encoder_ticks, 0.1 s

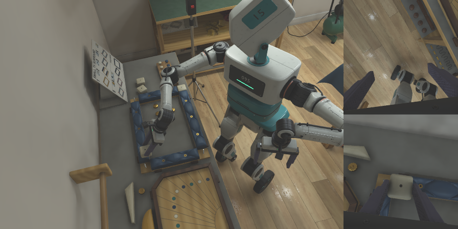R joints 80 24 -78 75 -132 88 78, 665 -200 109, 46 -25 -85, -49 -87 -1, 56. L joints 118 76 -102 129 105 -97 90, 326 309 177, 0 0 -100, 60 -80 0, 128. Torso joints 349. Base. Camera 963 508 1242, -37 -53 -76, -74 66 -10
2958,2319,1162,2898,549,3054,2937,56,3386,2911,886,3520,3238,942,3077,128,349,0,0,2048

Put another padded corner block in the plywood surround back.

2970,2236,1156,2764,546,3023,2899,46,3386,2912,886,3520,3238,942,3077,128,349,0,0,2048
